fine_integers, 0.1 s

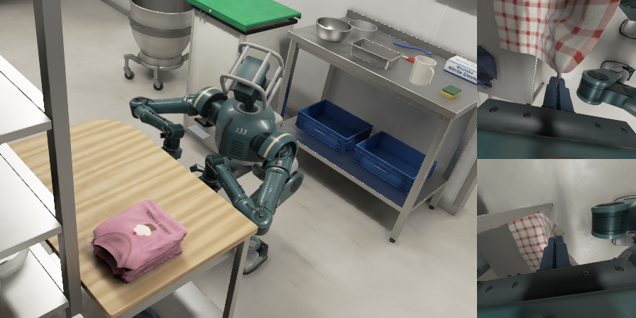R 316 -178 569, 17 -9 -98, -98 1 -17, 2. L 312 87 565, 16 0 -99, -99 0 -16, 3. Base. Camera 1383 1145 1892, -62 -53 -58, -71 68 14
31594,-17760,56894,-21487,21857,-2826,237,31151,8701,56501,-21390,21333,-1780,254,0,0,0

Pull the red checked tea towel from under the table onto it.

31611,-17808,57451,-21492,21792,-2868,0,31105,8761,57071,-21323,21313,-1789,0,-13,2,-1
